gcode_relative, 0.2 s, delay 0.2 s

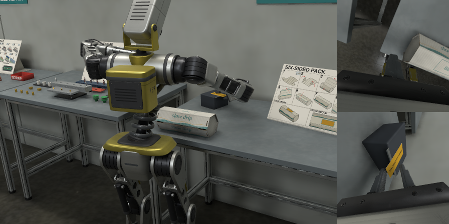R 691 -175 886, 72 53 -46, 23 44 87, 34. L 340 130 956, 0 0 -100, 0 -100 0, 0. Base. Camera -1377 -701 1545, 87 37 -33, 37 -93 -6

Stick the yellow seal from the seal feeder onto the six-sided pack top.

T1 G91 G1 X0.4 Y-0.3 Z-0.1 A0.0 B0.0 C0.0 S0.0
